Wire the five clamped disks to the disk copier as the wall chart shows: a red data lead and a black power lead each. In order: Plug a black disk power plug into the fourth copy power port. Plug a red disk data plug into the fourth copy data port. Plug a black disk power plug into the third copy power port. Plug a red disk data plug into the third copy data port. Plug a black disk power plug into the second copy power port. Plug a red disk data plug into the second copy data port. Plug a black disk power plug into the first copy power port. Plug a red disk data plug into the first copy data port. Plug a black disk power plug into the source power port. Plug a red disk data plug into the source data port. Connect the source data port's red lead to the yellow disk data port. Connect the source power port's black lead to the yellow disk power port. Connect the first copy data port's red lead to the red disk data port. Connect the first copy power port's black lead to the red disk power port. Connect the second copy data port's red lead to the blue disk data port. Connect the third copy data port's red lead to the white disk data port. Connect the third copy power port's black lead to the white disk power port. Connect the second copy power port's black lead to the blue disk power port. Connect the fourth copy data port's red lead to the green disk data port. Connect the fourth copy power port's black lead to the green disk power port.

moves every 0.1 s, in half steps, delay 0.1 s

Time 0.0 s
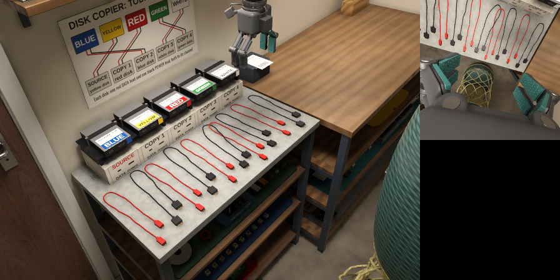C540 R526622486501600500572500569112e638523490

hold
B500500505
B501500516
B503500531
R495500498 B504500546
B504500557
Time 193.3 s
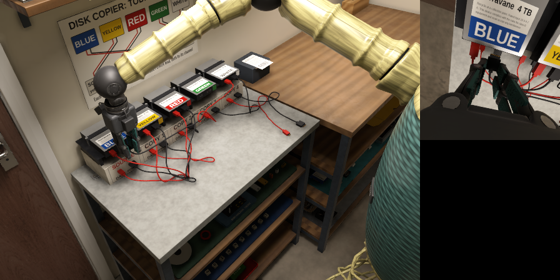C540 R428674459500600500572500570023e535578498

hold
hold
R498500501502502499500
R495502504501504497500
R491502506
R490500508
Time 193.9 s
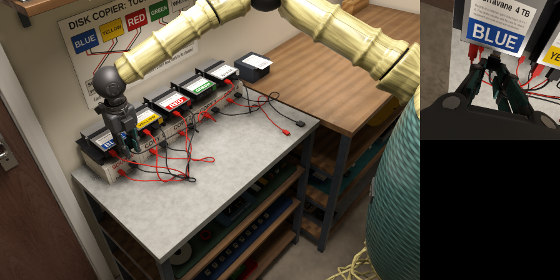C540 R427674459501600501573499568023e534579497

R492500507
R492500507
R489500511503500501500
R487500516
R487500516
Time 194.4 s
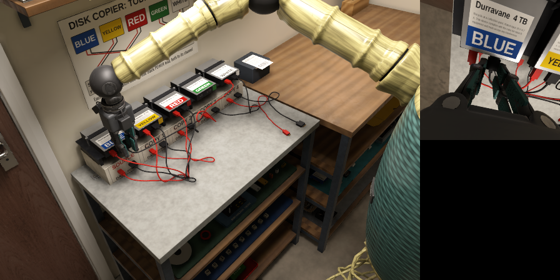C540 R426674461502600501573498568023e533580496

hold
R497500503
R500500500
R502500499
hold
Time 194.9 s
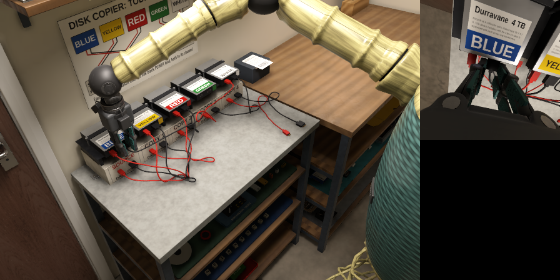C540 R425675461501600501573498569023e533580496

hold
R502500499500502500510
hold
hold
hold
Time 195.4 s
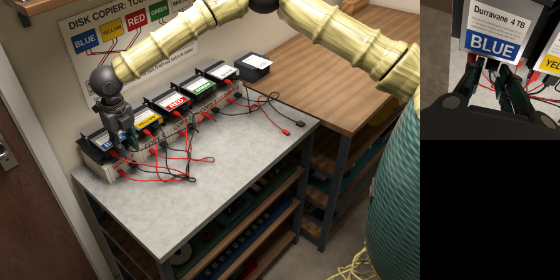C540 R425675461501600501573499568033e533579496

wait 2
R502492499
R506482498
R523466493e520480513
R548454492500500500497
R582464500500498500500
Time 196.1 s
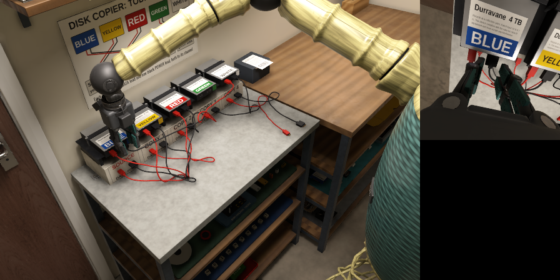C540 R429670461501600502573498568033e538574499

R608482511499492498500e577456558
R618498522499468498500e586476576
R619508528499440498500e588494581
R618514533499424498500e591508582
R618516537499418498500e595518583
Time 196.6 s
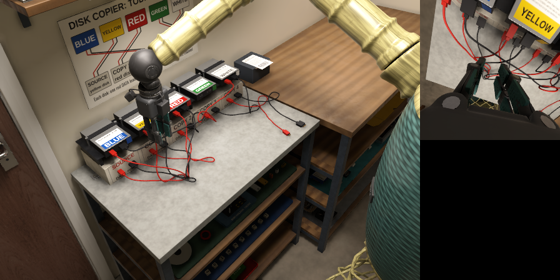C540 R459668466500600502548499588030e562568519

R617520540499414498500e596526580
R616522542500408500500e599534577
R614524543502404499500e602540573
R612524544501404497500e604546566
R613526546501404497500e608550560
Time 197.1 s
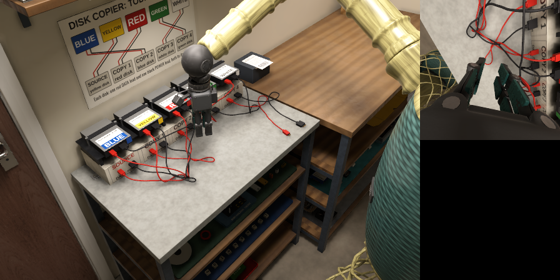C540 R491674477499600501465498594030e590578540

R613528546501402497500e615554557
R611528546501402497500e617558550
R612532548501404497500e623564544
R610532549502408499500e628570535
R610534549502408499500e631576526
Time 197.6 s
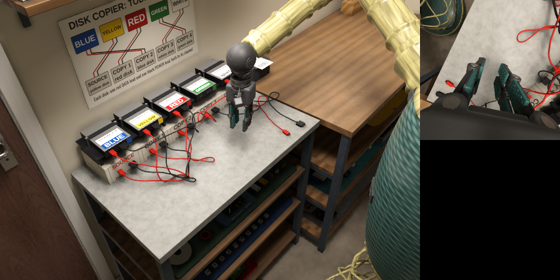C540 R521681490499600500404499529030e624595553

R605536549503414497500e628582518
R600536546503422497500e628584509
R587536541502436499500
R573534533502450499500
R553530526503470497500
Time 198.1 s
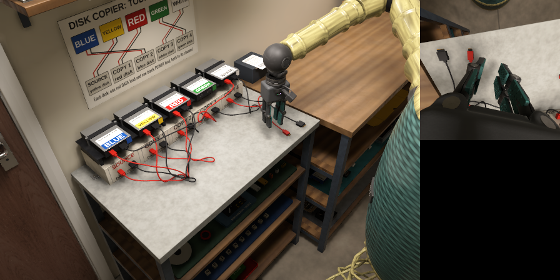C540 R548691503499600499409498459030e658618555

R537528518503486497500
R522520511
R511514506
R505510502
hold
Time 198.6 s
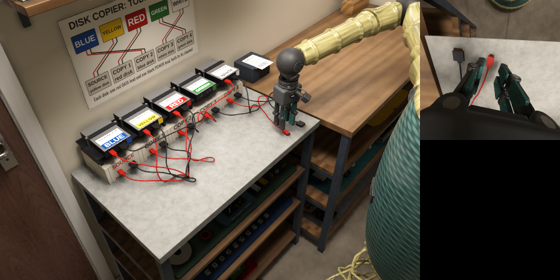C540 R556697506500600500413500450030e666625554

R500500500500500500500
hold
hold
R499500498
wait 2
R497510503511496506496
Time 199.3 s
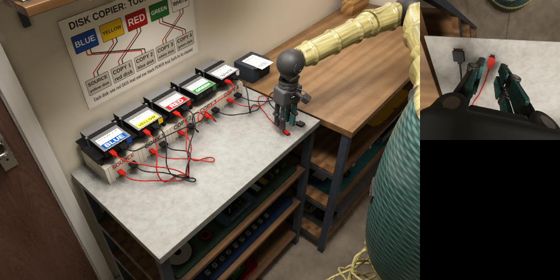C540 R556697507500600500413500450030e666625554

R495520509522494513500
R497524503516496509500
R499522498506498504500
R499518498
R500512500
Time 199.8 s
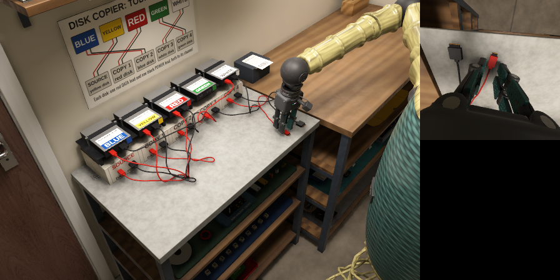C540 R555703508494599511415500447026e665625554

R500506500
R499502498
hold
hold
R499498498500500500474
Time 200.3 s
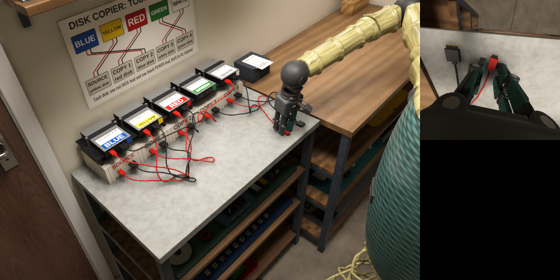C540 R555705508493599511415500447026e665625554

hold
hold
R500500500
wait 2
R499496498
R499488498
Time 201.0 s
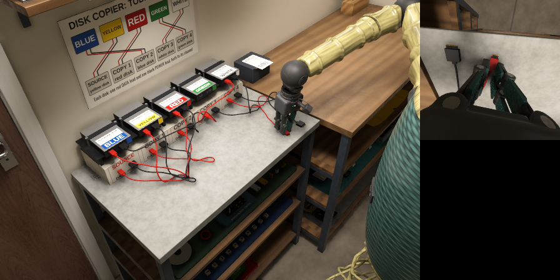C540 R555704508493599511415500447014e665625554

R497470499
R496452500500504500500
R489438500499526498500
R480428499499552498500
R468426500499572498500
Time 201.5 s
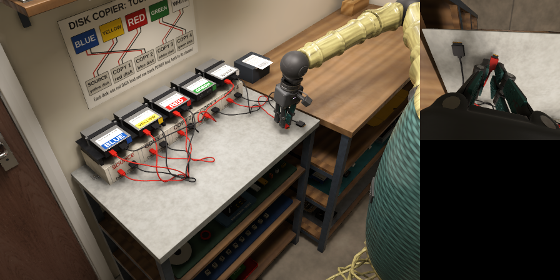C540 R553692508495599511408500460014e662621554

R460430501500586500500
R451438502498594501500e431432504
R443446503498598501500e423436501
R437454504499604498500
R431460504500606500500
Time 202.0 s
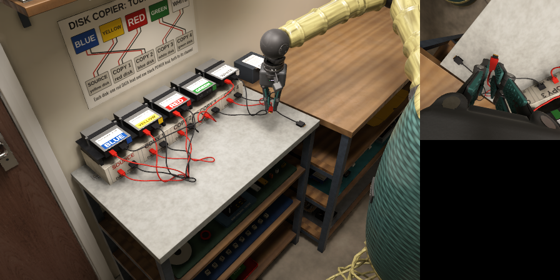C540 R540675509505599511410500544014e642601555

R426468504498606501500
R425474506498606501500e426452486
R422482509500606500500e428466488
R421490512501604502500e435472487
R422496514501600502500e440472485
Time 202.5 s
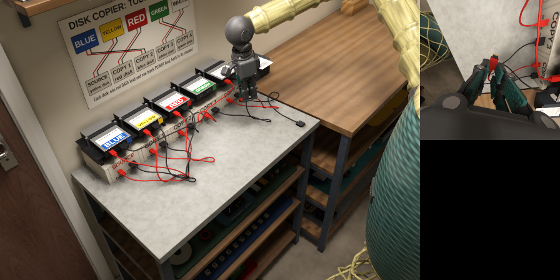C540 R519667510513599501491500600014e621588551

R424502515499594503500e442476484
R425508517499588503500e447484487
R429514522501576502500e450490488
R441518524501550502500e455498490
R453518523501526502500e465502492
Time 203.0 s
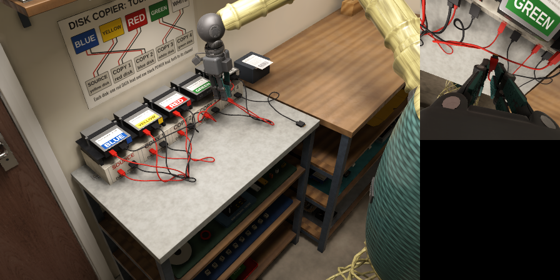C540 R498669515510599492567500575014e605584547

R467516520e475506497
R478514515
R487510511
R494506507
R497502503
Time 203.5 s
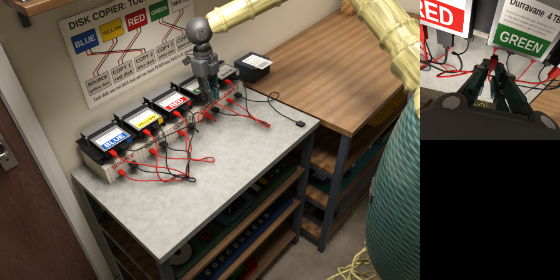C540 R491673520509599491572500570014e600585546

hold
R499500498
hold
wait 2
R500498500500502500500
hold
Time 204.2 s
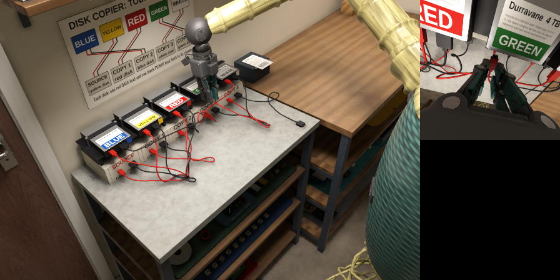C540 R491673520508599491572500569014e600585546

hold
hold
R497500499502500499500
R494502500503502497500
R493502503
R491500506
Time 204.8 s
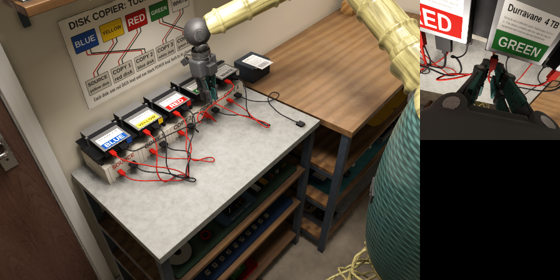C540 R489674521510599492573498569014e598585545

R495498509
R493500509
R489500511
R486500514
R488502513
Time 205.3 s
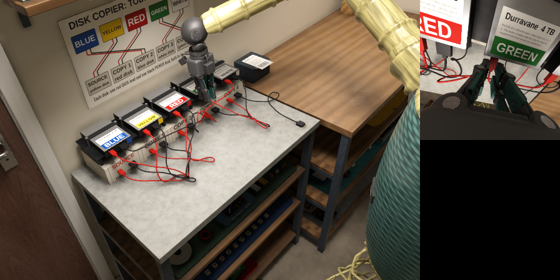C540 R488674523510599492573498569014e596585545

hold
R497502503
R500502500
R502500499
hold
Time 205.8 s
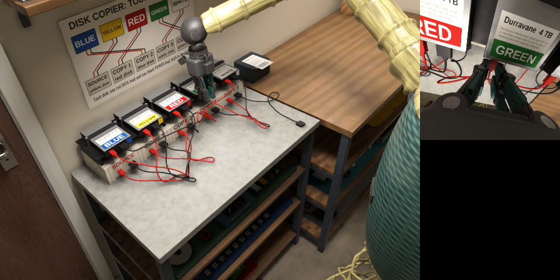C540 R488674523510599492573498569014e597584545

hold
R501500497500500500510
hold
hold
hold
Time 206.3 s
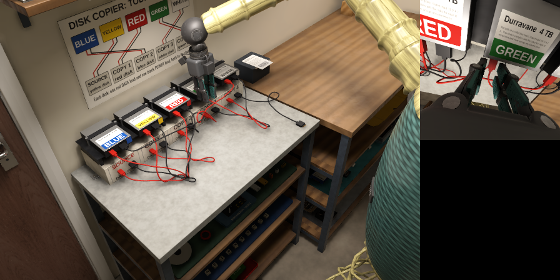C540 R488674523510599492573498569024e597584545

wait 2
R500494500
R501488497
R510474492e514496503
R520462486500500500515e526494505
R542462481e543490506
R561474476500494500500e558496511
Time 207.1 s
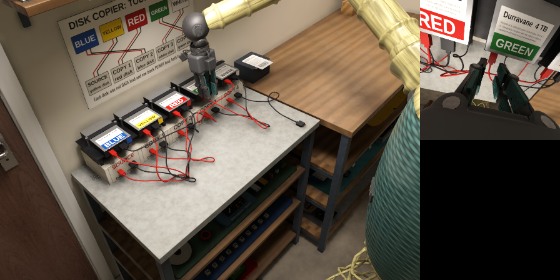C540 R491668521509599492573499569036e603583546

R573490478501466502500e562508516
R577502482503436501500e566518519
R578510486503420501500e566528519
R580516490501412502500e568534518
R579520492501406502500e572540519
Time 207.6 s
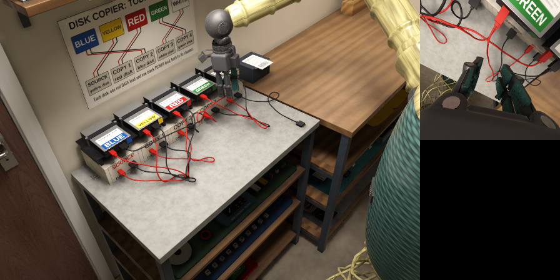C540 R512667516509600498531499595039e622588551

R578522495501402502500e573544516
R574524496501402502500e579552516
R574524496499400503500e582560512
R575526498498400501500e587562508
R571528500498402501500e583568504
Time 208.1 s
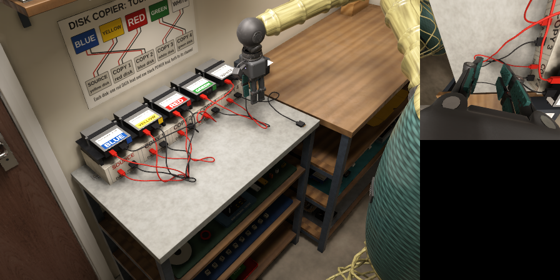C540 R533674515504600504440499580039e645604555

R566528499498406501500e582576500
R566530499497406499500
R565530502497410499500
R565534502497410499500
R565536502499412498500
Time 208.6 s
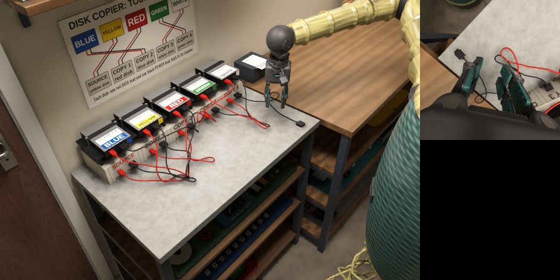C540 R552682516499600503400499503039e669626553

R566538504499416498500
R557538503499426498500
R546536503499440496500
R535532501499460496500
R522526502501482497500
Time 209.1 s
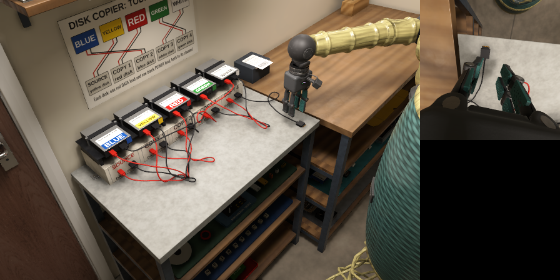C540 R567693517499600500421499439039e685644546

R513520501502494499500
R506514500
hold
R499502498
hold
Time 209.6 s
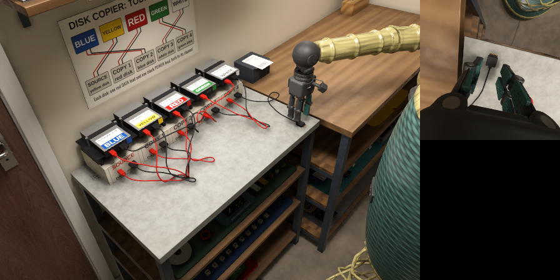C540 R570697517500600500424500435039e687646544

hold
R500500500
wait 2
R499500498501500502496
R498510501510496509500
R495520504519494514500
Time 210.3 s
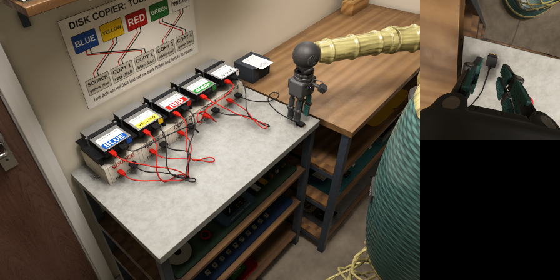C540 R570698518497600503425500434035e689647544

R496524501513496512500
R500524500
R500520500
R500514500
R499506498
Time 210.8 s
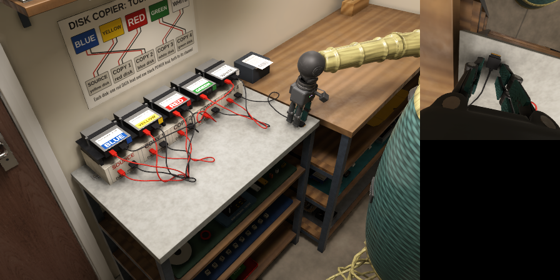C540 R569705518492599509426500432035e691649542

hold
R499500498
R499500498500500500465
hold
hold
hold
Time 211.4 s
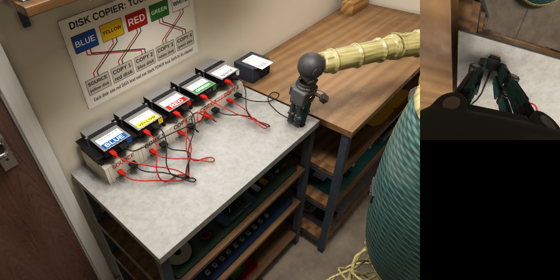C540 R569705518492599509426500432023e691649542

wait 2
R500494500
R500486500
R497472499
R495456498500504500500
R487440499500522500500
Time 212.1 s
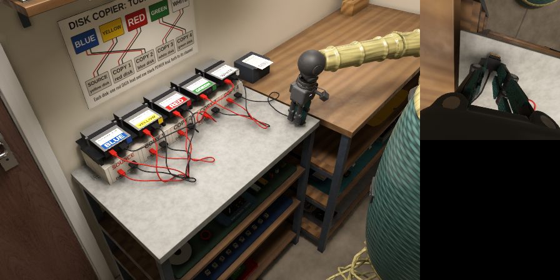C540 R569700518492599509426500433023e691649542

R478430498500544500500
R469430497499564498500
R461434498497578499500
R452442500498586501500
R446446500500590500500
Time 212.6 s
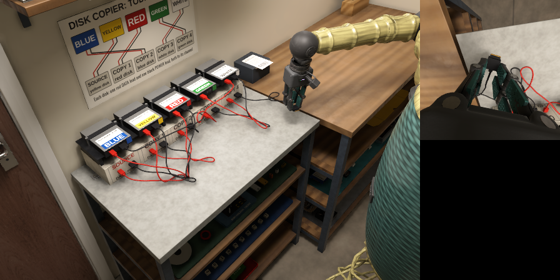C540 R561682518498599512402500482023e674631551

R441454498500592500500
R436460497498594501500
R434468501498596501500
R432474501498598501500
R427478501498600501500
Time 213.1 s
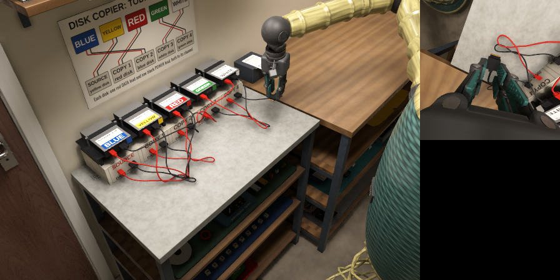C540 R544671518509599509425500567023e650606555

R423482502501602502500
R424488504501602502500e426450493
R424492504499600503500e432464492
R424498509498594501500e434470492
R423502511500590500500e436474491
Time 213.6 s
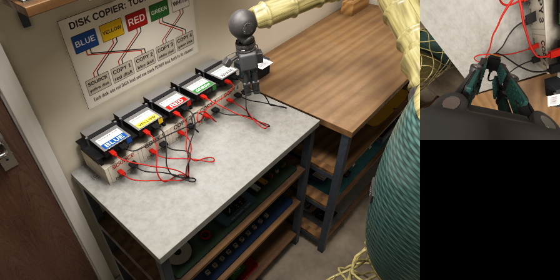C540 R523667519512599498512500599023e628592553

R423508513501586502500
R429512515501576502500
R439514520501554502500
R450518520501526502500e462502496
R464516518
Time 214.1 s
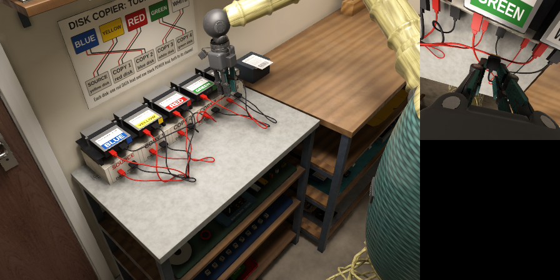C540 R503670523510599491571499571023e612588550

R476514516
R485510512
R492506507
R495504504
hold
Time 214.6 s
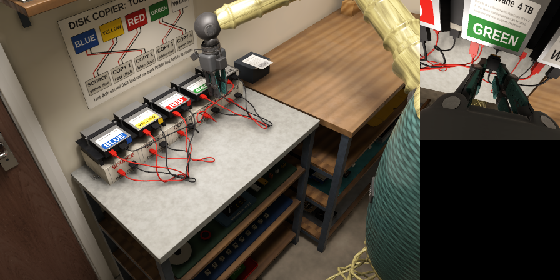C540 R498673527509599491572500570023e609588549

R500500500
hold
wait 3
R498502501498502501500
R494506502497504499500
R493504503
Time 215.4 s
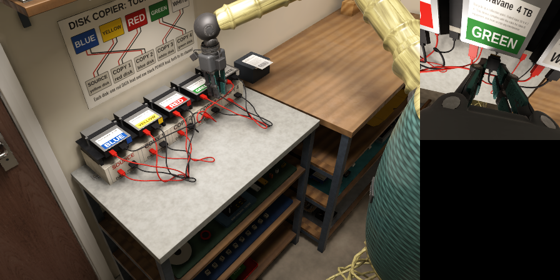C540 R497674528509599490573500569023e608589549

R491500506
R491498506
R492498507
R489500511
R488500513
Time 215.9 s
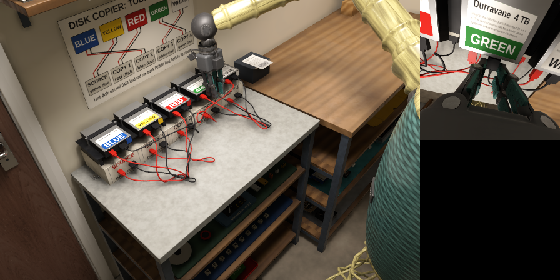C540 R495674529510599489573500568023e606588549

R488500513
hold
R497500503
R501500497
hold
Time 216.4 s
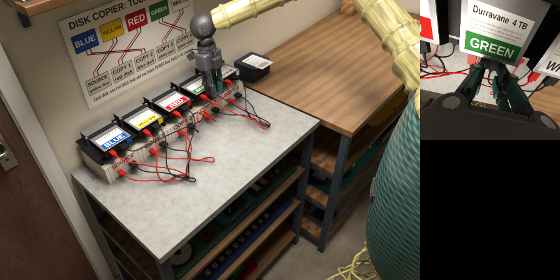C540 R495674530509599490573500568023e606588548

hold
R501500497500500500510
hold
hold
hold
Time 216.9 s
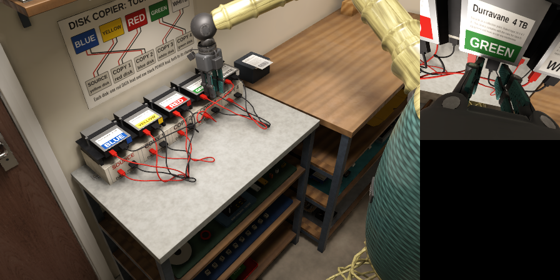C540 R495674530509599490573500569033e606588549

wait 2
R500490500
R501478497e504498500
R510456487503500501500e520490501
R524438473503500503540e534482499
R542434453506500504540e550480502
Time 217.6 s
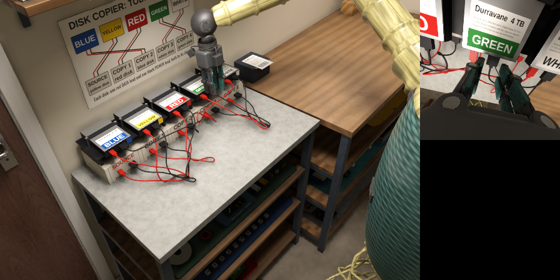C540 R497668528508599491573500569033e610586549

R555442439507500506540
R560454435507500508540
R560466435507500506534
R554474440506500504500e546500503
R547482449503500503500
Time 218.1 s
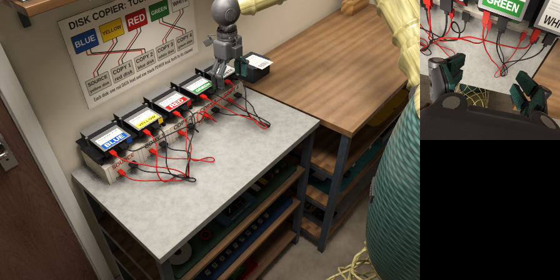C540 R512654512501600498573500569112e626583549

R536488460501500502500
R527490470
R518496480
R510498487
R506498493
